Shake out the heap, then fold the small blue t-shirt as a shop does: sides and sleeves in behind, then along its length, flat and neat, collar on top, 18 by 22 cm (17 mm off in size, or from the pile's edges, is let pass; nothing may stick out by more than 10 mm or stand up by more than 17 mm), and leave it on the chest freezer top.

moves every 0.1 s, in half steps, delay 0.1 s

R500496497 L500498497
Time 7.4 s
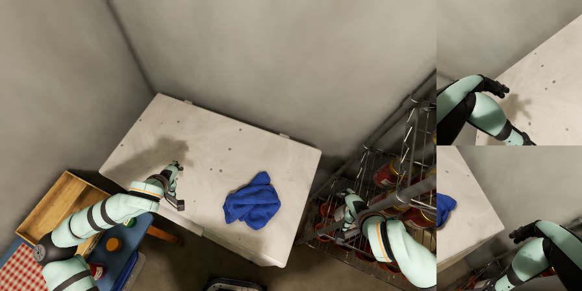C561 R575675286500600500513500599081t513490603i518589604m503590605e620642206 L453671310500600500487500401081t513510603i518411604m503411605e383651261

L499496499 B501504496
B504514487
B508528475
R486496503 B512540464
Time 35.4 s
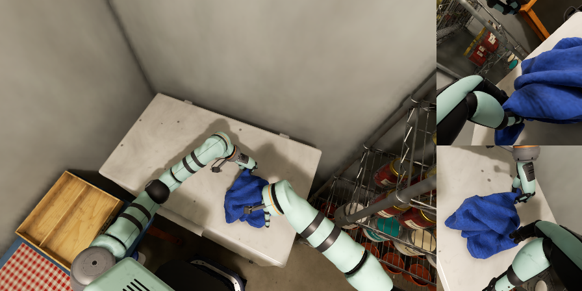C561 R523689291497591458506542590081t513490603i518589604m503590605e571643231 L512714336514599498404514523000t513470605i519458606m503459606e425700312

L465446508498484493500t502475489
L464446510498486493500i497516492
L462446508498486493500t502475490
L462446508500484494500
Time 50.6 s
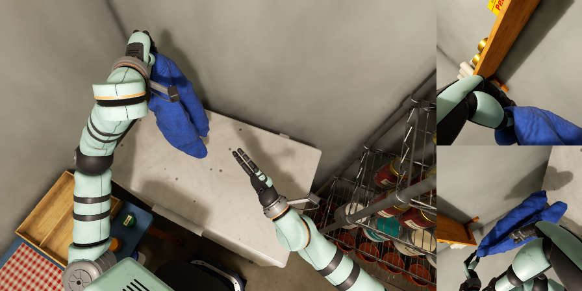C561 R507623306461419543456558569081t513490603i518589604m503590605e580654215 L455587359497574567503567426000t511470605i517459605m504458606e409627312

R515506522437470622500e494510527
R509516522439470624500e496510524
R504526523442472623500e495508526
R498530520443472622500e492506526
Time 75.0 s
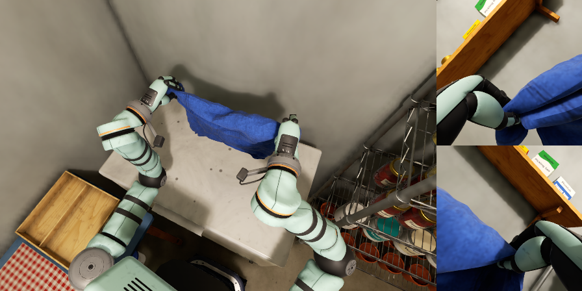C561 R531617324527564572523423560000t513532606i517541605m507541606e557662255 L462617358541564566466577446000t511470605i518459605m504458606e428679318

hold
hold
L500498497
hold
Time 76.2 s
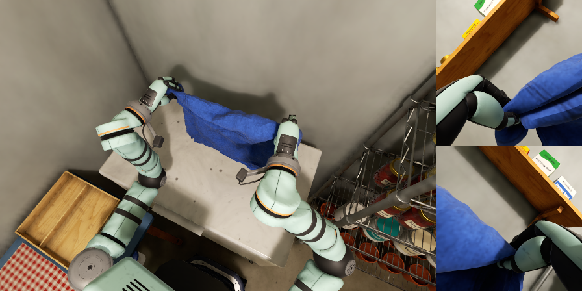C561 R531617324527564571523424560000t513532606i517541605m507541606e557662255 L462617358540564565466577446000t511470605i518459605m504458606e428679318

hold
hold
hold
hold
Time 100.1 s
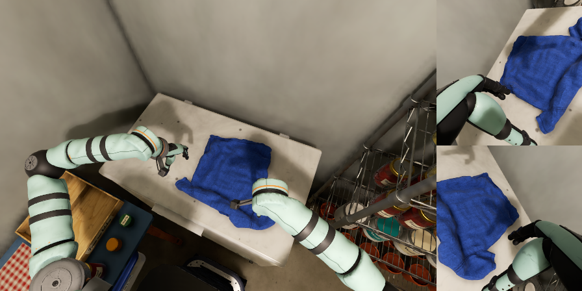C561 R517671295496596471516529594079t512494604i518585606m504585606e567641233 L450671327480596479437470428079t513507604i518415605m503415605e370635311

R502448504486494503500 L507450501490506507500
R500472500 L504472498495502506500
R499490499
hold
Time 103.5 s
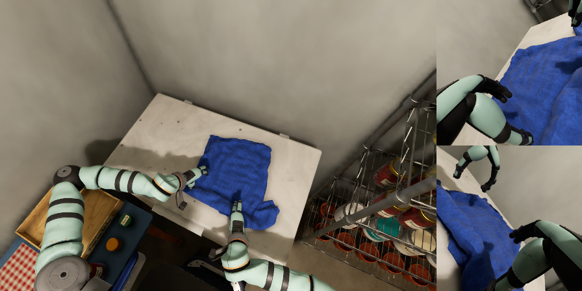C561 R498713292503593536509463593081t513490603i518590604m503590605e564679225 L465710327508599509429513431061t513497605i517424606m503423605e371660311

R478496526516482498500e498490511 L547496541494524503500
R480500525511488500500e492498514 L546500538497522503500
R481502523506494500500 L545506534499518504500
R484508523 L545514531499516504500
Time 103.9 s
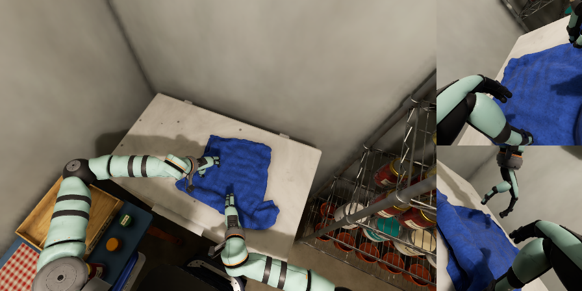C561 R493713298499589546497454589081t513489603i518589604m503590605e563678228 L476710336507600504417508444061t513497605i517424606m503423605e381657314

R484512523 L545524531499516504500
R485518522 L545534528499516504500
R485524519 L547540525500516503500
R486528517 L547550523500514503500
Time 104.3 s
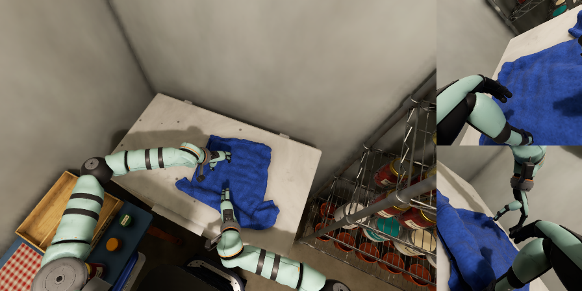C561 R489716304498588547496453588081t513489603i518589604m503590605e559680232 L486716344503600501411503455061t513497605i517424606m503423605e393659316

R489530517e485510513 L544554520499514504500
R493526513 L536544514499512504500
R496518507 L524532509500508503500
R496506502 L511516502501504501500
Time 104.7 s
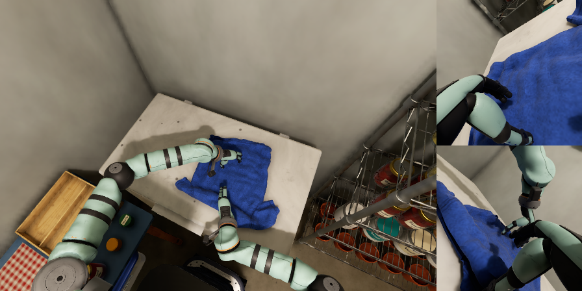C561 R487723308498588547496453588081t513489603i518589604m503590605e555683234 L496727349500600499406500465061t513497605i517424606m503423605e408666314

hold
hold
hold
R500500500 L499500499
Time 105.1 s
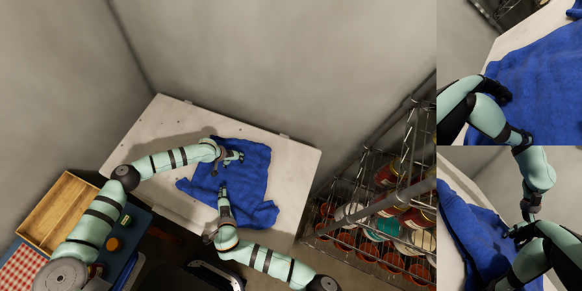C561 R486724308498588547496453588081t513489603i518589604m503590605e554684234 L497729350500600500406500467061t513497605i517424606m503423605e411668313

R501504501 L500504497
R503506503 L500506497
R503508503 L499508499
R501506501 L497506497
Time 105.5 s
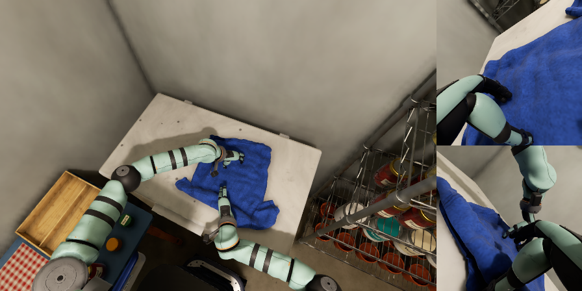C561 R487725309498588547496453588081t513489603i518589604m503590605e554684234 L497731350500600500406500467061t513497605i517424606m503423605e411669312

R499504501 L497504497
Lm500501500
hold
hold
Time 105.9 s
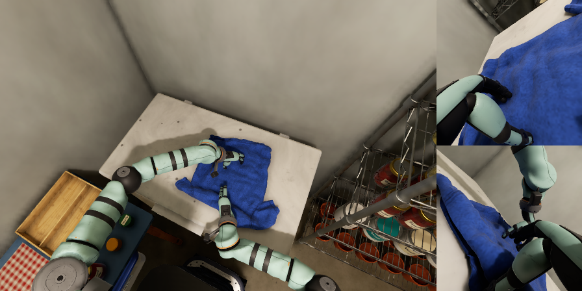C561 R487727309498588547496453588081t512489603i518589604m503590605e554685234 L497732350500600500406500467061t513497605i517424606m503423605e411669312

R498500496t501500500
R497498489
R494498483 Li501500499
R491498480 Lt500501499
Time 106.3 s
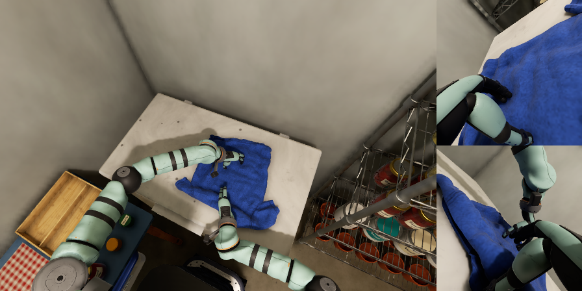C561 R486727308498588547496453588081t513490603i518589604m503590605e554685234 L497732350500600500406500467061t513497605i517424606m503423605e411669312

R492498479e501502496
R492498479t501498499
R491500480
R489498479 Lt500500501i499500501
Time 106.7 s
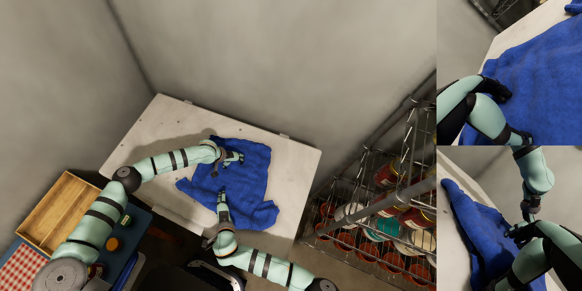C561 R485727304498588547496453588081t513491603i518589604m503590605e554686232 L497732350500600500406500467062t513498604i518424605m503423605e411669312

R491498478
R492500479
R492500479t500499499
R492498479t500500499 Lt500499500
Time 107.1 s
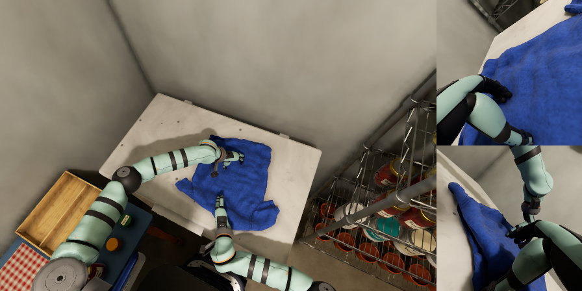C561 R483727299498588547496453588081t513490603i518589604m503590605e554689230 L497732350500600500406500467062t513498605i517424606m503423605e411669312

R491498480 Lt500492500i500505500m500503500
R491498480t501502501e500504497 Lt501485500i500509500m500506500
R494500483t500500502 Lt501482499i500512500m500507500
R495498487 Lt500489499i500508500m500506500
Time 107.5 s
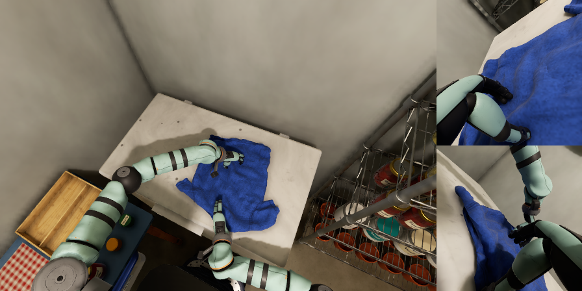C561 R482727295498588547496453588081t513492603i518589604m503590605e553691228 L497732350500600500406500467048t513489605i517429606m503427605e411669312

Rt500497500 Lt500494499i500507499m500507500
Rt500497499 L500500497i500505499m500507500
hold
Lt500501500m500504500
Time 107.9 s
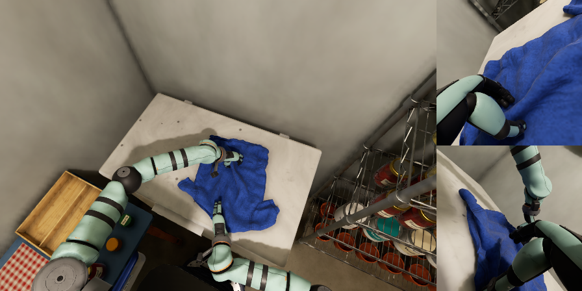C561 R481727294498588547496453588081t513492604i518589604m503590605e553691228 L497732350500600500406500466032t513481604i517437605m503435605e411669312

Rt500498499
Lm500502500
Rt500498499
hold
Rt500499499 Lt500501500
hold
Rt500501500
Rt500502501
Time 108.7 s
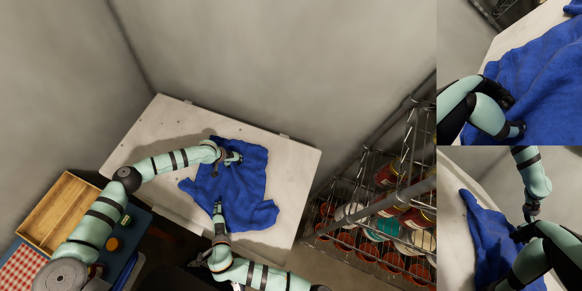C561 R481727294498588547496453588081t513491602i518589604m503590605e553691228 L497732350500600500406500467031t513482604i517438605m503438605e412669312

Rt500503501
Rt501503501
Rt501503500 Lt500501500
R499498499t500501500
hold
Rt499496500
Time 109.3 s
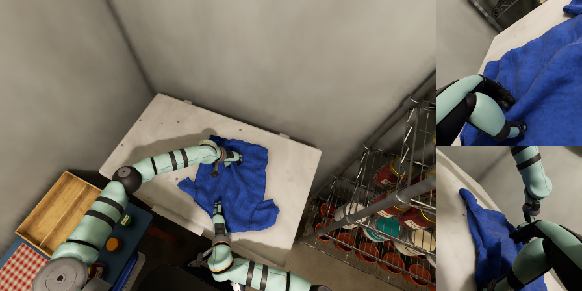C561 R481727294498588547496453588081t513494604i518589604m503590605e553692228 L497732350500600500406500467031t513482604i517438605m503438605e411669312

hold
Rt500495499
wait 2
Rt500498499
hold
Rt500499499
Rt500500499
Rt500501500
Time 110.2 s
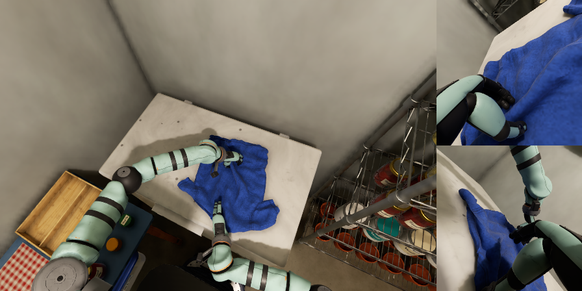C561 R481727294498588547496453588081t513491602i518589604m503590605e553692228 L497732350500600500406500467031t513482604i517438605m503438605e411669312

Rt501502501
Rt501503501
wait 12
Rt499500500
hold
hold
hold
hold
hold
hold
hold
hold
Rt501500500
hold
hold
hold
hold
hold
Rt500499500
Rt499496500
Rt499495500
Rt499495499
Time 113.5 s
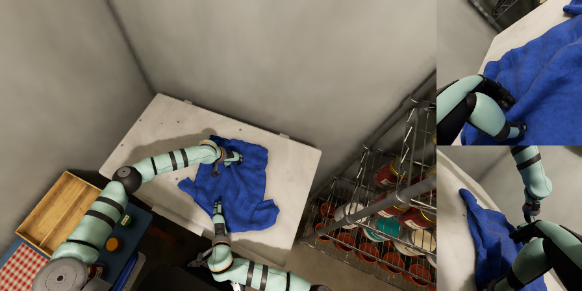C561 R481727294498588547496453588081t514494604i518589604m503590605e553692228 L497732350500600500406500467031t513482604i517438605m503438605e411669312

hold
Rt500496498
R499494499t500507501i500496501m501495500 L497494497
R498480496t500510502i500490501m501489500 L496480499
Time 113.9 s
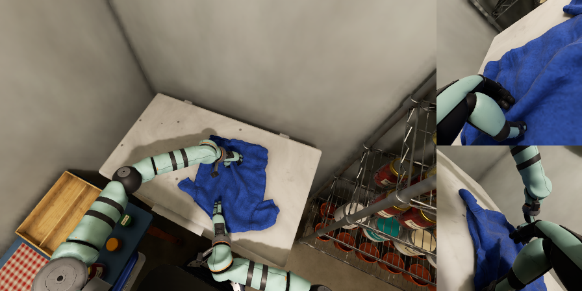C561 R481727294498588547496453588081t513491603i518589604m503590605e553692228 L497732350500600500406500467031t513482604i517438605m503438605e411669312

R497466494t500510502i500489501m500489500 L496462499
R497458494497500500500i500495500m500496500 L494446497500498500500t500503501i500498501m500497501
R500456494493502502500t500503500i500497500m500496500e505480515 L489438498499494501500t500508501i500492501m500492501
R503462494489504500500t500503500m500499500 L481436493497488506500t500513500i500487500m500487500
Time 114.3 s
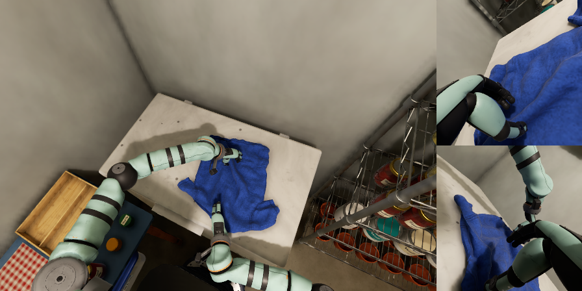C561 R481720293498589545497455589066t513501605i518578606m504580605e554691228 L496723350500600500406500465035t513484604i517437605m503437605e409666314

R508468494484504499500t500498500i500500499 L471438487497486506500t500512500i500488500m500488500
R513470493482504499500t500501500i500499500m500499500 L463440479497484506500e462450511
R517472491480504501500t500509500i500494500m500496499 L455442472497484506500e458448510
R519476488482504502500t500501499i500499500m500498499 L451446465495484506500
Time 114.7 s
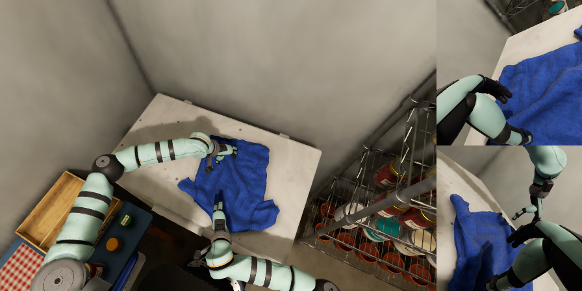C561 R483713292499594534499466594063t513502605i518576605m504578605e554687231 L489710347496600498411495455060t513497605i518424606m503424606e402655316

R522480488483506501500i500501500m500499500 L446450461495484506500
R525480488482506499500 L446454458496484507500
R526482486482504499500t500498500 L446462455496484507500
R525484485482504499500 L448472453496486507500
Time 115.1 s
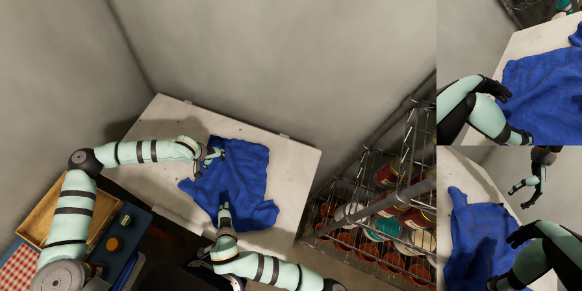C561 R489709289500598520503480598061t513503604i518576605m504576605e557682232 L478700338492600495417490444062t513498605i518423606m503424606e390645317

R525486488480506501500 L452480455496486507500
R525486491479508502500 L458490455495484506500
R527488489479508502500 L460498452495484506500
R527488489477508504500 L462508450495484506500
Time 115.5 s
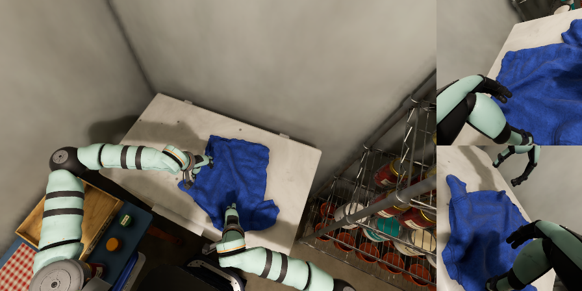C561 R495707287500600505508495600061t512502604i518576605m504576605e561676232 L468697328489599491425486435062t513498605i518423606m503424606e382639315

R529490489476508502500 L460514449495484506500
R531490491476508502500 L462520445496486504500
R529492492477508504500 L464524447496486504500
R524492492482506502500 L473522458496488504500
